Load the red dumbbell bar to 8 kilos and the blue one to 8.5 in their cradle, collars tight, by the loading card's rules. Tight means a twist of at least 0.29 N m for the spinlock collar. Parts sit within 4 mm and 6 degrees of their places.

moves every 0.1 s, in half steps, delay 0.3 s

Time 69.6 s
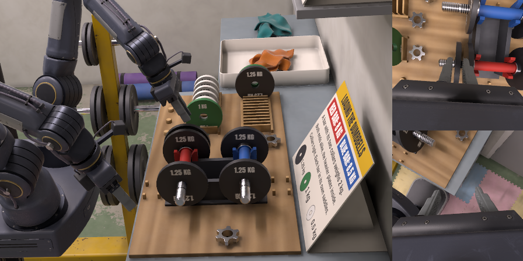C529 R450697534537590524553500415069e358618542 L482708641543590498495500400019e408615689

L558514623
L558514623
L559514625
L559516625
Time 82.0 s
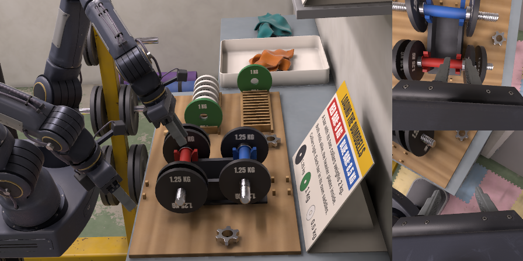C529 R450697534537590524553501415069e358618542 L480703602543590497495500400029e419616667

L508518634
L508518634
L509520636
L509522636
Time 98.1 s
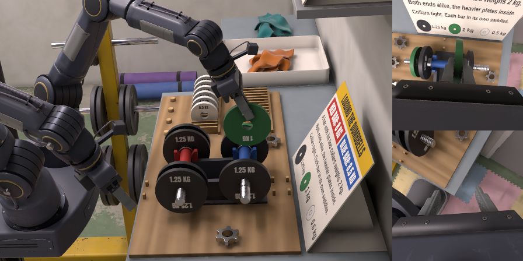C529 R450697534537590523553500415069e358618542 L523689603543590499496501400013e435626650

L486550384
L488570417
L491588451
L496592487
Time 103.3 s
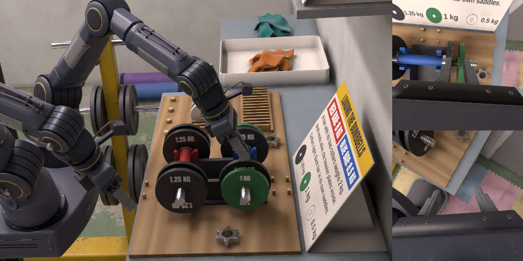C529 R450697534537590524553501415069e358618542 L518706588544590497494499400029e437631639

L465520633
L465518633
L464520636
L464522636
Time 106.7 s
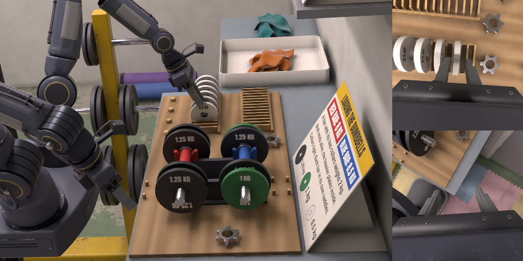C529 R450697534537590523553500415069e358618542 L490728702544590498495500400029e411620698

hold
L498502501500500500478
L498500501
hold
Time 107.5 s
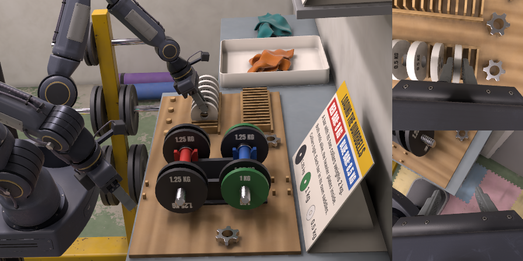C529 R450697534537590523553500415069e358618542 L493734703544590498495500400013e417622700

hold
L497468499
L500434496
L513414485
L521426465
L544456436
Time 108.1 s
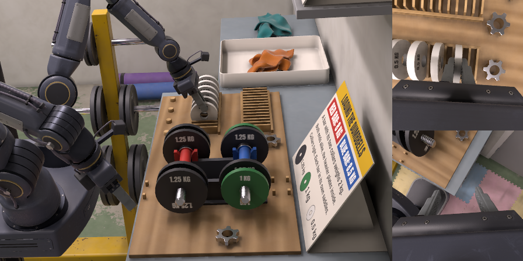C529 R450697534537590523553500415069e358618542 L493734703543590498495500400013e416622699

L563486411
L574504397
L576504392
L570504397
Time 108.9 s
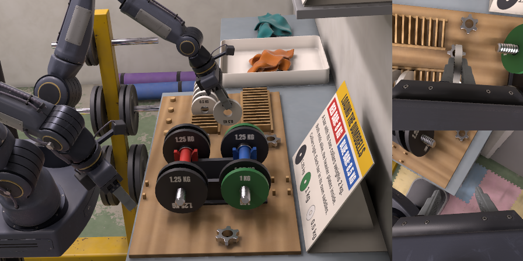C529 R450697534537590523553500415069e358618542 L513720675543590498495500400013e426621685

L507518459
L500510478
hold
hold
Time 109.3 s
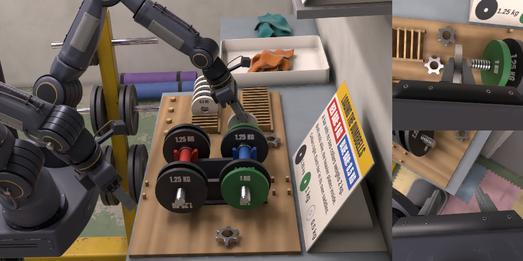C529 R450697534537590523553500415069e358618542 L522723659543590498495500400013e435624675

hold
hold
hold
L496498502
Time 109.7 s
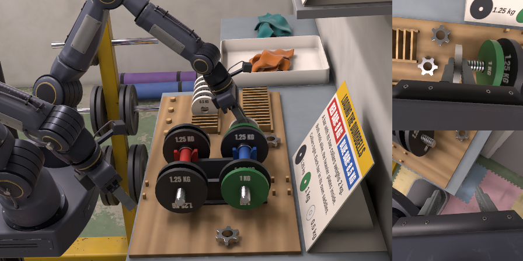C529 R450697534537590523553500415069e358618542 L522724656543590498495500400013e436625673

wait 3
L498498496
L497498490
L497498484
L497498479
L496498478
L496498473
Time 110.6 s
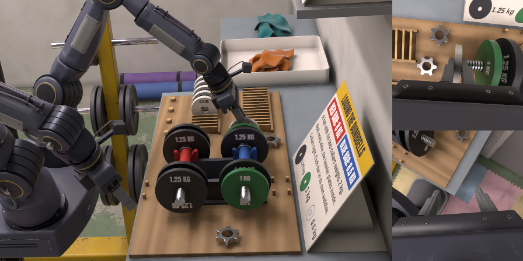C529 R450697534537590523553500415069e358618542 L522724655543590498495500400013e436625673

L494500474
L497502475500502500510
L497502486500500500506
hold
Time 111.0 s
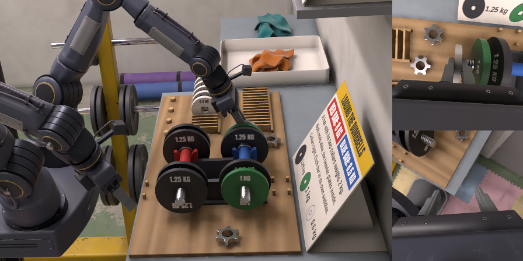C529 R450697534537590523553500415069e358618542 L522724650544590498495500400013e436625670

hold
L496500502
hold
hold
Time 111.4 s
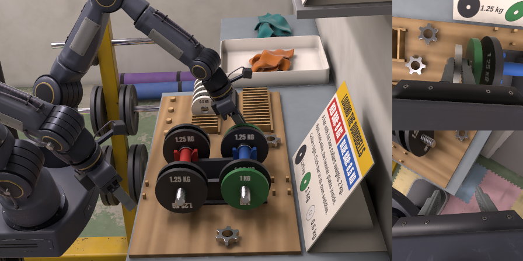C529 R450697534537590523553500415069e358618542 L522724647544590498495500400020e437625667

hold
hold
L498480501
L498456501
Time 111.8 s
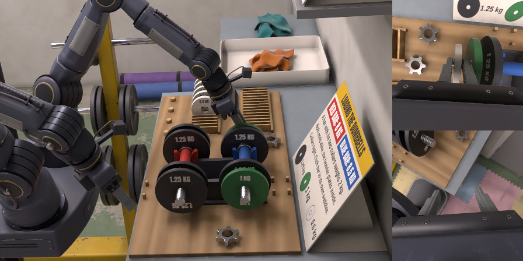C529 R450697534537590523553500415069e358618542 L522724647544590498495500400019e437625668

L498430501
L495422507500500500510
L482436536
L465470569
L452502597
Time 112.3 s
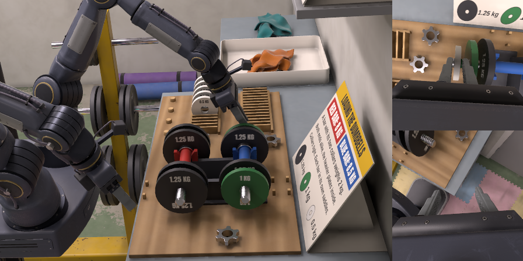C529 R450697534537590523553500415069e358618542 L521716647543590498495500400019e433623670

L447522606
L444532612
L444532612
L443530610
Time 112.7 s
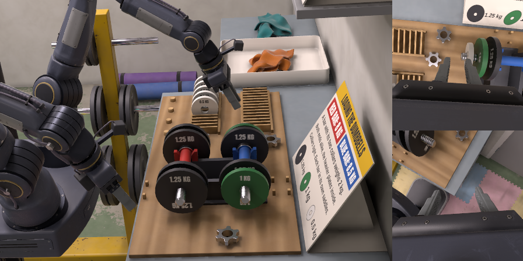C529 R450697534537590524553501415069e358618542 L516708658544590498495500400029e424619678

L444530612
L445530610
L445532607
L449530601
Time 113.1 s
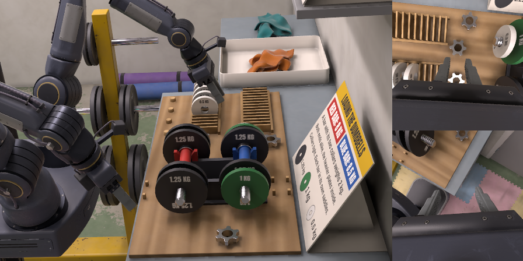C529 R450697534537590524553501415069e358618542 L505714682544590498495500400029e415618689

L455526589
L465524566
L479522539
L491516518
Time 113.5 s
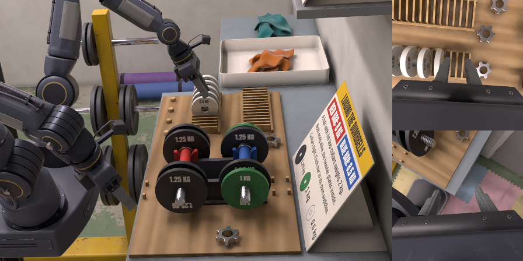C529 R450697534537590524553500415069e358618542 L494720703544590498495500400029e409618697

hold
hold
hold
L506520499
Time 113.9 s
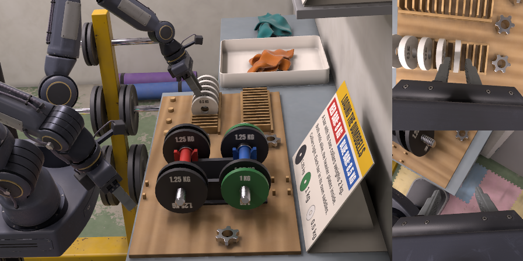C529 R450697534537590523553500415069e358618542 L489724713544590498495500400029e408619700

L516540497500502500500
L521552498
L520544499
L511528499
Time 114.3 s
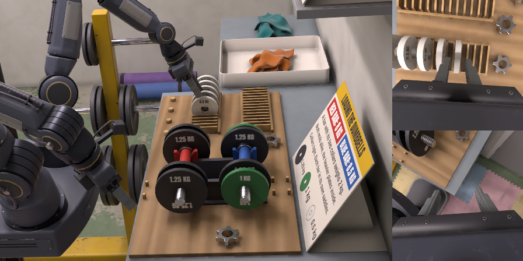C529 R450697534537590523553500415069e358618542 L489725713544590498495500400029e409620700

hold
hold
L498500501500500500478
hold
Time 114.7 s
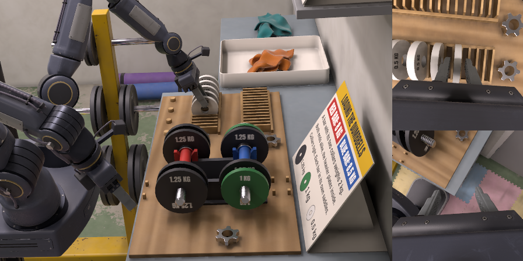C529 R450697534537590523553500415069e358618542 L494734713543590498494500400029e417624702

hold
hold
hold
hold
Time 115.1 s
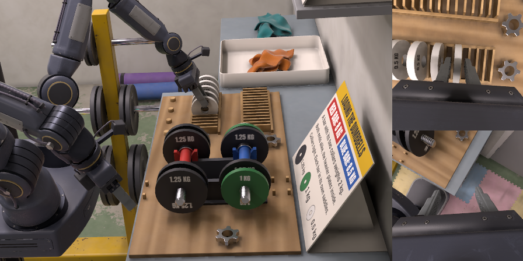C529 R450697534537590523553500415069e358618542 L493734713543590498494500400019e417624703

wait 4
L496502497
hold
hold
L498466496
L499432494
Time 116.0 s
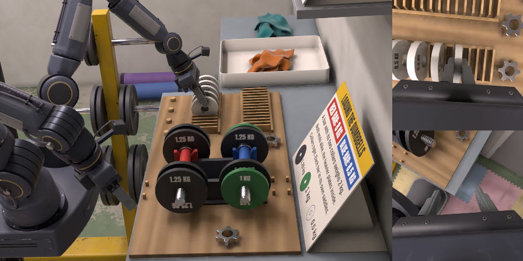C529 R450697534537590523553500415069e358618542 L493734713543590498494500400013e417624702

L504410480
L506416457
L513432422
L516448387
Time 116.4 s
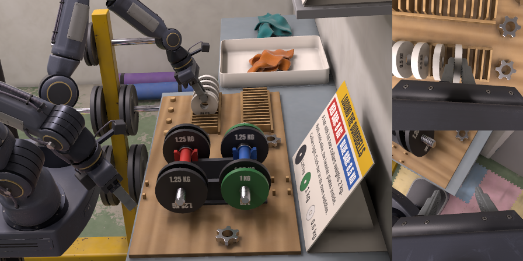C529 R450697534537590523553500415069e358618542 L493728713543590498495500400013e414621700

L518460369
L519460362
L520462363
L519464366
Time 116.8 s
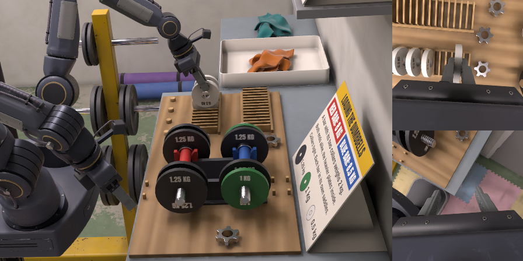C529 R450697534537590523553500415069e358618542 L495715701543590498494500400013e407617695

L519464366
L518464364
L519464366
L518468369
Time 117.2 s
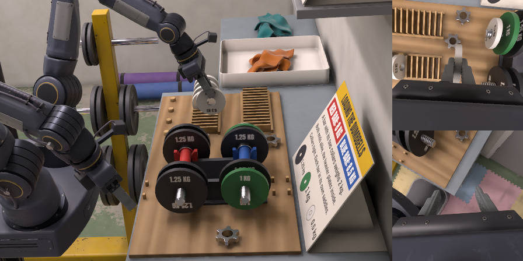C529 R450697534537590523553500415069e358618542 L499707674543590498494501400013e409616689

L519474362
L518482364
L519486362
L519488362
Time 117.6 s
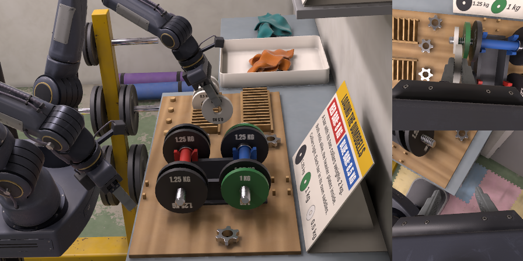C529 R450697534537590523553500415069e358618542 L504700643543590498495500400013e416616678

L519488362
L518486364
L519488362
L519494366
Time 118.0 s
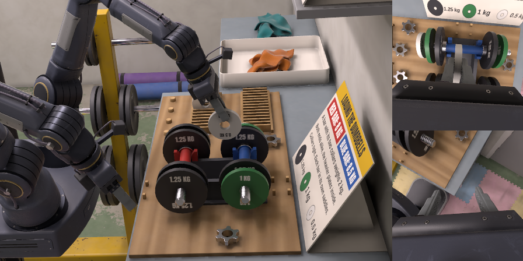C529 R450697534537590523553500415069e358618542 L508697618543590498495501400013e426619662

L518512369
L517534376
L515564399
L510582430
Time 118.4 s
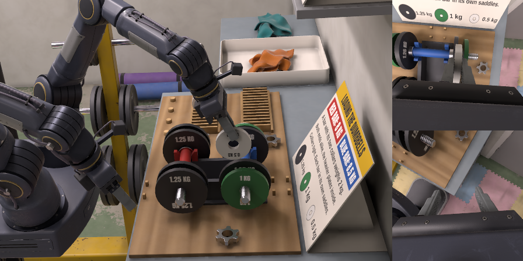C529 R450697534537590523553500415069e358618542 L513695586543590498495501400013e434627642

L506594466
L503592496
L500576518
L499552525
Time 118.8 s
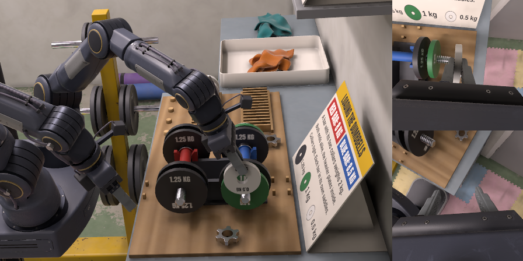C529 R450697534537590523553500415069e358618542 L516707564543590498495501400013e440643624

L500524518
hold
hold
L497496504
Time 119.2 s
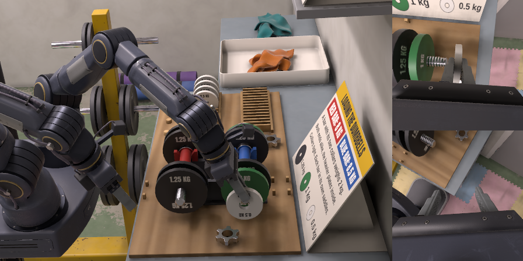C529 R450697534537590524553500415069e358618542 L517723565543590498494500400013e442646622

hold
L499496512
L500496518499498498500
L501496524
L499496525
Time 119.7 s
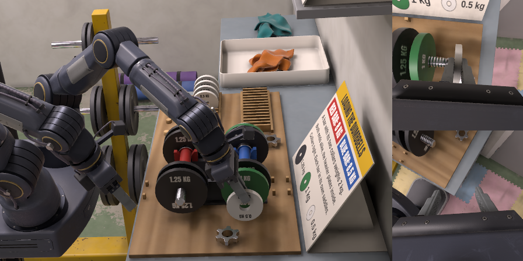C529 R450697534537590524553501415069e358618542 L517724566543590498494500400013e442646622

L500496527
L499498530
L499500530
L500502527500500500510
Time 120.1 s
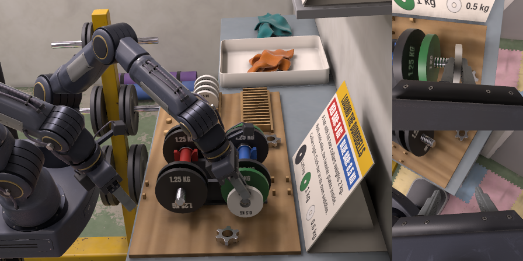C529 R450697534537590524553501415069e358618542 L517724570544590498495500400013e442644625

L500502518500500500506
hold
L497498504
hold
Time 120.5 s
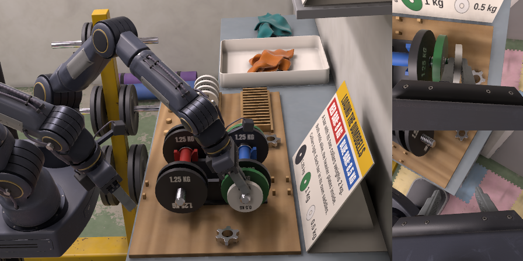C529 R450697534537590524553501415069e358618542 L517724575544590498495500400013e442641628

hold
hold
hold
L497478504
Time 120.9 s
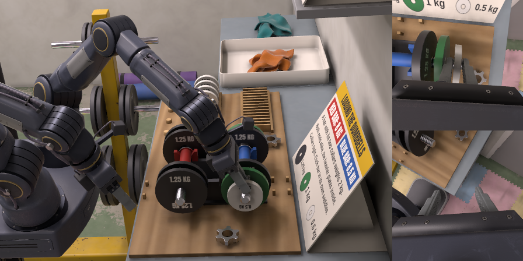C529 R450697534537590524553501415069e358618542 L518724575544590498495500400019e441641628

L497452504
L497422504
L495414512500500500510
L490428543
L482456582
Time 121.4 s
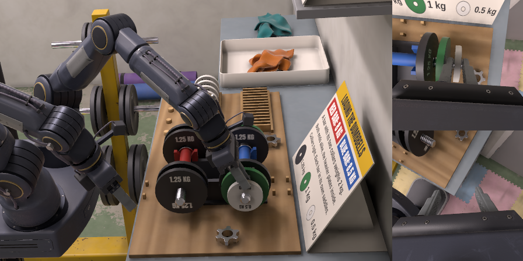C529 R450697534537590524553501415069e358618542 L518719576544590498495500400019e441639629

L478496615
L475522626
L473530631
L472522634
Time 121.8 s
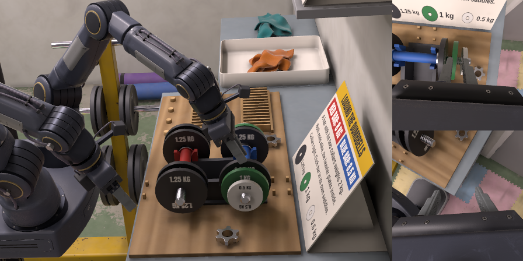C529 R450697534537590524553501415069e358618542 L516706581544590498495500400019e436631638

L473516631
L473516636
L474516633
L473518636
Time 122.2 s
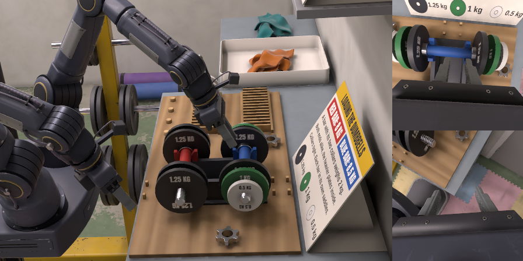C529 R450697534537590524553501415069e358618542 L511709610544590498495500400029e430622655

L473518631
L473518631
L473516631
L471516632
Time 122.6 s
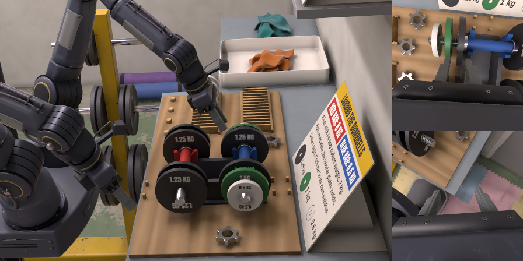C529 R450697534537590524553501415069e358618542 L506712637544590498495500400029e423618671

L472518634
L474518633
L474518633
L472518634
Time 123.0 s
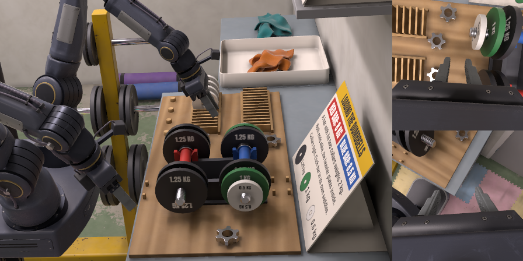C529 R450697534537590524553501415069e358618542 L500716664544590498495500400029e415617685

L471518632
L473516631
L476516623
L478516613
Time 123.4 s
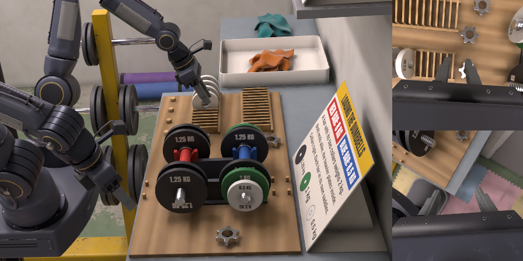C529 R450697534537590524553501415069e358618542 L495719691544590497495499400029e409618695

L483518579
L488518553
L494512523
L497506508
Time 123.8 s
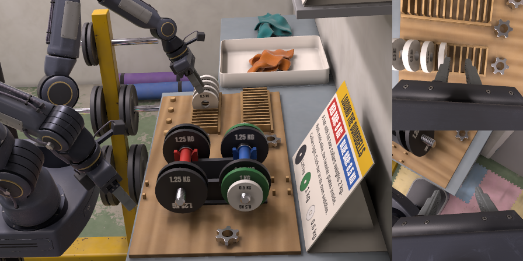C529 R450697534537590524553500415069e358618542 L491722714544590497495499400029e407620701

L498502501
hold
L500504500
L510522497
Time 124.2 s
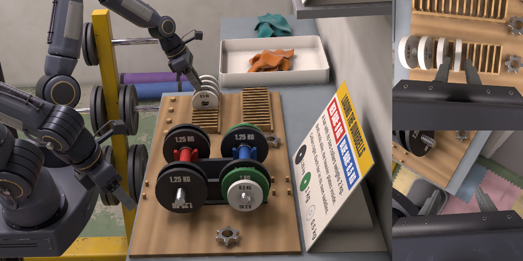C529 R450697534537590523553500415069e358618542 L489724723544590498495500400029e408621703

L518540496
L522548496
L520544499
L511526499
hold
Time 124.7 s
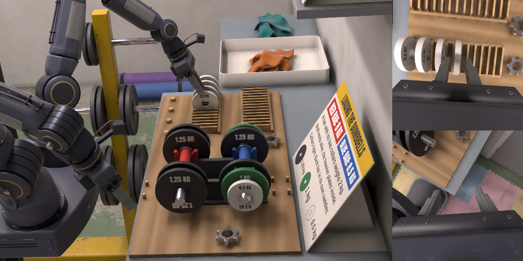C529 R450697534537590523553500415069e358618542 L491728723544590498495500400029e412623705

hold
L499502498500500500478
L500502500
hold
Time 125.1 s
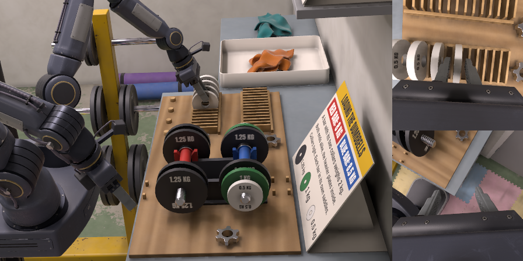C529 R450697534537590523553500415069e358618542 L494734723544590498495500400029e417626707

hold
hold
hold
hold
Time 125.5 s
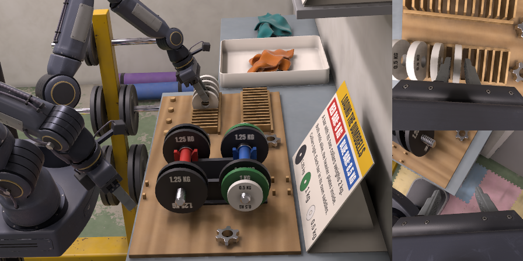C529 R450697534537590523553500415069e358618542 L494734723544590498495500400019e417626707

hold
L497466499
L496432495
L496416482
L490426461
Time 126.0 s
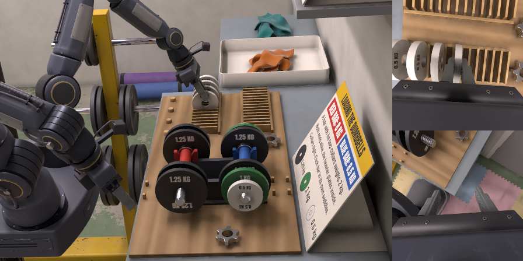C529 R450697534537590523553500415069e358618542 L494734723543590498495500400013e417626707

L485456427
L479484397
L475502376
L474502375
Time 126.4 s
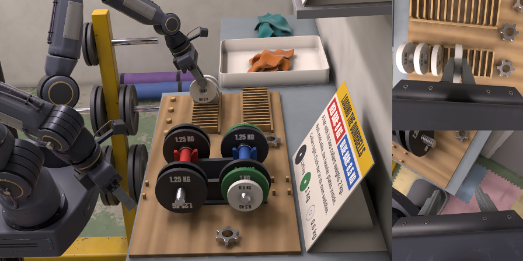C529 R450697534537590523553500415069e358618542 L493720719543590498495500400013e409620701

L473504373
L474504375
L474504379
L476506387
